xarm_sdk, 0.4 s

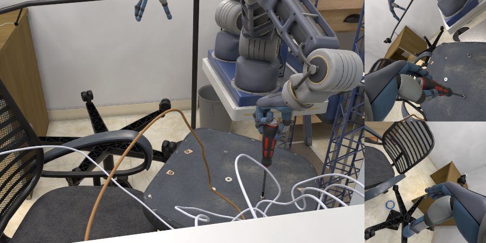R 521 8 951, 0 0 -100, 100 0 0, 81, tips 13 -10 103, 18 89 104, 3 90 105, -11 90 102. L 336 579 852, 3 -4 -100, -48 88 -4, 21, tips 12 -21 104, 20 -52 105, 5 -55 105, -8 -36 47. Camera 650 1224 1289, -16 -84 -51, -98 18 1
right.set_servo_cartesian([520.8, 8.1, 951.4, -179.9, 0.0, 90.0])
right.set_gripper_position(850)
right.move_thumb(12.5, -10.3, 103.3)
right.move_index(17.8, 89.0, 104.3)
right.move_middle(3.3, 89.6, 105.3)
right.move_ring(-10.6, 89.9, 102.2)
left.set_servo_cartesian([336.0, 578.5, 852.1, -177.5, 0.3, -151.4])
left.set_gripper_position(217)
left.move_thumb(12.5, -20.6, 104.2)
left.move_index(20.3, -52.4, 104.8)
left.move_middle(5.0, -55.2, 105.2)
left.move_ring(-8.3, -36.5, 47.2)

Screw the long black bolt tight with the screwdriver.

right.set_servo_cartesian([520.8, 8.0, 951.4, -180.0, 0.0, 90.0])
left.set_servo_cartesian([336.7, 578.5, 853.5, -177.3, 0.6, -144.6])
left.set_gripper_position(63)
left.move_thumb(12.4, -41.5, 97.4)
left.move_index(18.7, -48.3, 103.5)
left.move_middle(4.5, -38.9, 98.0)
